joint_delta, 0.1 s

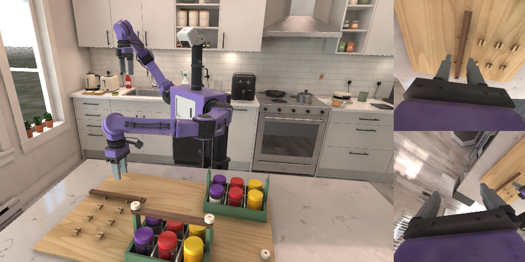R joints 160 33 63 84 24 -148 107, 387 -175 1402, 0 0 -100, 0 100 0, 94. L joints 96 38 88 72 56 115 125, 607 235 1058, -1 0 -100, 79 61 -1, 38. Torso joints 807. Base. Camera 867 1063 1564, -57 -74 -36, -79 61 2

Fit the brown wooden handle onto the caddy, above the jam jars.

R500499500500501500501500 L490457504440500486505500 B500500500
